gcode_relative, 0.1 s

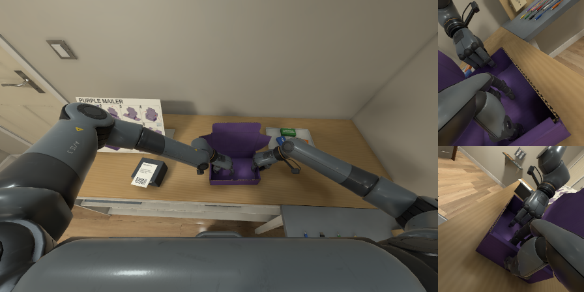R 442 -190 48, 2 7 -100, 5 100 7, 0, tips 17 38 122, 25 58 123, 6 45 62, -14 43 56. L 442 -25 19, 1 -1 -100, 0 100 -1, 31, tips 17 -14 123, 26 -79 125, 6 -44 75, -13 -40 66. Base. Head 0 55. Camera 117 1 712, 58 0 -82, 0 -100 0

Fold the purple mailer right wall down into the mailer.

T1 G91 G1 X-0.4 Y0.0 Z-3.0 A-0.4 B0.0 C0.0 S0.0
T1 M100 (thumb) -0.3 2.2 -1.5
T1 M100 (index) -0.1 2.3 1.1
T2 G91 G1 X0.4 Y0.0 Z-0.5 A0.0 B0.0 C0.0 S30.0
